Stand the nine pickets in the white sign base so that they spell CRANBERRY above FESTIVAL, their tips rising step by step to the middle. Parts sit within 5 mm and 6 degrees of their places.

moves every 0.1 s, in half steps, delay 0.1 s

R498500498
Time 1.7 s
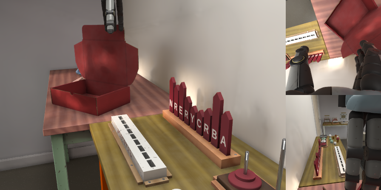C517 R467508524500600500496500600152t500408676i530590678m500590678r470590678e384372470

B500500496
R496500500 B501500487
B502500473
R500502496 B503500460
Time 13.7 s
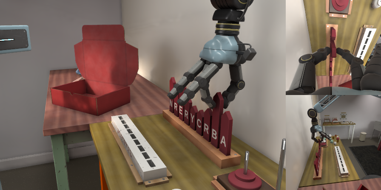C517 R549556423492600498406492468012t500481676i530625657m500516678r470625657e459428381

Rt500505500m500495500
Rt500505498i500499501m500492497r500499501
Rt500515493i500495504m500476488r500495504
Rt500524487i500493506m500462477r500493506
Rt500527485i500493506m500459474r500493506
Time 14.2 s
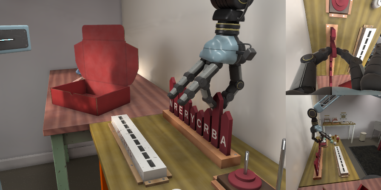C517 R549556423492600498406492468006t500484676i530622659m500514678r470622659e459428381

R498498498t500527486i500492506m500459475r500492506
R498488498i500492506r500492506
R498476498i500492506r500492506
R498458498i500492505r500492505
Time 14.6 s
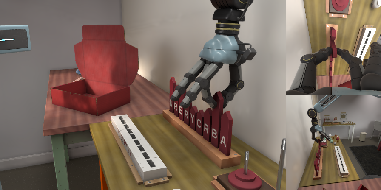C517 R549554423492600498406492468005t500485675i530613666m500513677r470613666e458427381

R496444496i500492505r500492505
R479440492i500493504r500493504
R459448488i500492504r500492504
R433458491
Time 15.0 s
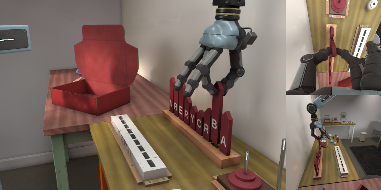C517 R546544422492600497406492468005t500485675i530604672m500513677r470604672e453418380

R414466501i500494503r500494503
R397476510i500494503r500494503
R387482519
R384492526
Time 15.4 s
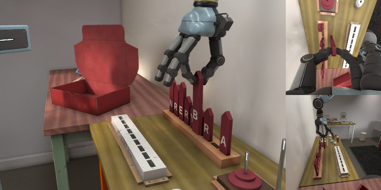C517 R529538423493600497406492468005t500485675i530597675m500513677r470597675e442404377

R382498530
R387510535
R393518539
R407530539
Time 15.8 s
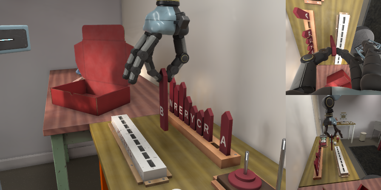C517 R506538429493600497405492468005t500485675i530595676m500513677r470595676e434393379

R425536536
R447540531
R464538526
R481524510
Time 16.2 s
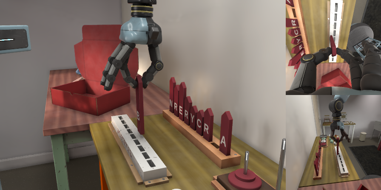C517 R493545437492600497406492468005t500485675i530595676m500513677r470595676e434392383

hold
R498502498
hold
hold
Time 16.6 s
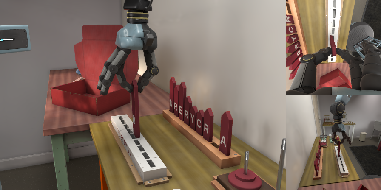C517 R491547437492600497406492468005t500485675i530595676m500513677r470595676e435392383

R496502498
R492502497
R488504497
R488506497
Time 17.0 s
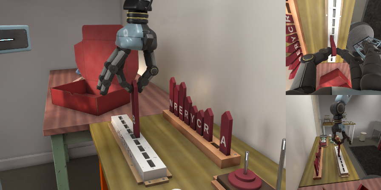C517 R491547437492600497406492468005t500485675i530595676m500513677r470595676e435392383

R488508499
R502500498
hold
Rt500525487m500458474
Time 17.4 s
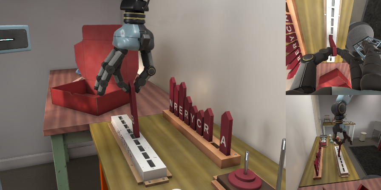C517 R490547437492600497406492468005t500486674i530595676m500514678r470595676e434392383

hold
hold
hold
R498502498
R498504498
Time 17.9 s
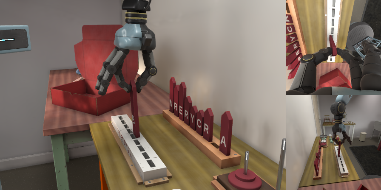C517 R490547437492600497406492468005t500486674i530595676m500514678r470595676e434392383

R502500500
R506496501
hold
hold
hold
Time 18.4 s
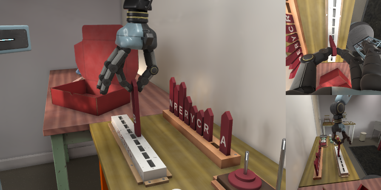C517 R491547438492600497406492468005t500486674i530595676m500514678r470595676e435392383

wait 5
R500502498
hold
hold
hold
hold
R496500496
R494502497498500502500
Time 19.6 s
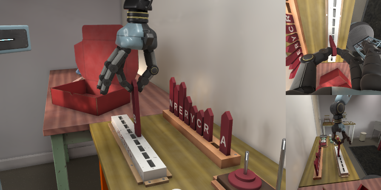C517 R491547438492600497406492468005t500486674i530595676m500514678r470595676e435392383

R492502497498500504500
R492504497
R492504497500500504500
R492504497
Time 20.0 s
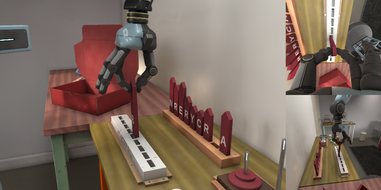C517 R490547437490599497406489468005t500486674i530595676m500514678r470595676e435393383

R500500498500500500500
hold
R500500498
hold
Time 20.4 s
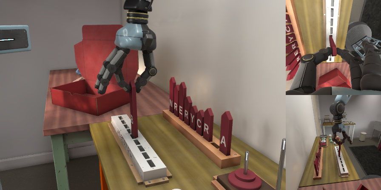C517 R490547437489599496406489468005t500486674i530595676m500514678r470595676e435393383

hold
R498500498
R496500498500500502500
R496502496
R502504498
R510498499t500524488m500457473
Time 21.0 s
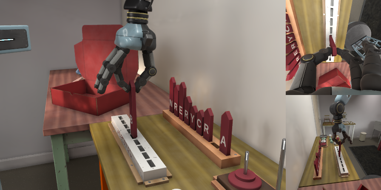C517 R489547437488599496406488468005t500486674i530595676m500514678r470595676e436393383

R512496501
hold
R502500498
hold
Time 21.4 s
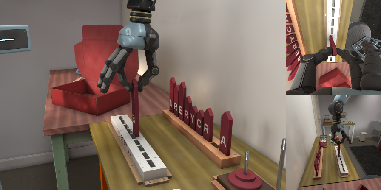C517 R491547438488599496406488468005t500485675i530595676m500513678r470595676e436394383

hold
R498500498
R494498497
R492496497
R489496495
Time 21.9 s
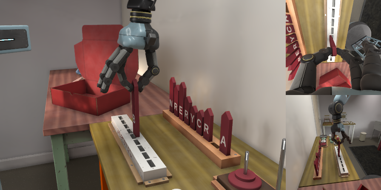C517 R491547437488599496406488468005t500485675i530595676m500513678r470595676e436393383

R489496495
R489498495
R489502495
R491506495
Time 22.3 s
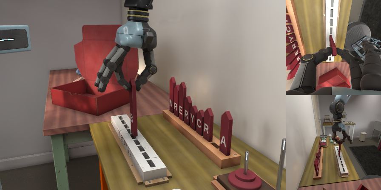C517 R489546437489599496406488468005t500485675i530595676m500513678r470595676e434392383

R496510496
R498512498
R498512498
R498512498
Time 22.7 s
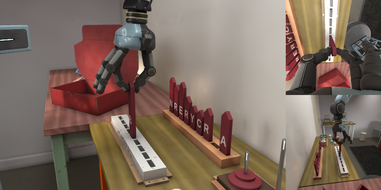C517 R489548437488599497406488468005t500485675i530595676m500513678r470595676e436393383

R498512498
R500512498
R500510498
R498510498
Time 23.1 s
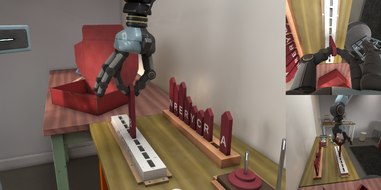C517 R489550437488599496406488468005t500485675i530595676m500513678r470595676e437395383

R498512498
R498512498
R498512498
R498512496
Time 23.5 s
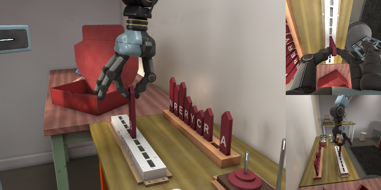C517 R489552437488599497406488468005t500485675i530595676m500513678r470595676e438396383

R498512496
R498500498
hold
hold
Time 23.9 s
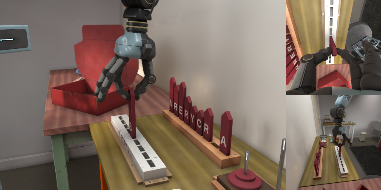C517 R489553437488599496406488468005t500485675i530595676m500513678r470595676e438396383

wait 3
R498500496t500521490m500462477
Rt500509497m500483493
Rt500499500m500499500
R500500498m500501500
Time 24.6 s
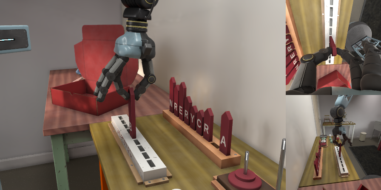C517 R489553437488599497406488468007t500484675i530595676m500514678r470595676e438396383

hold
Rt500500499m500500499
Rt500498499m500501499
R498498498t500493500i500507497m500506499r500507497
R498490498t500487501i500517491m500511500r500517491
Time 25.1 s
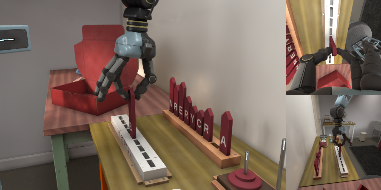C517 R489553437488599496406488468011t500482675i530595676m500517678r470595676e438396383

R498480498t500490501i500517490m500509500r500517490
R498464498t500494501i500515490m500505501r500515490
R500452502i500512491r500512491
R510450515i500512490r500512490
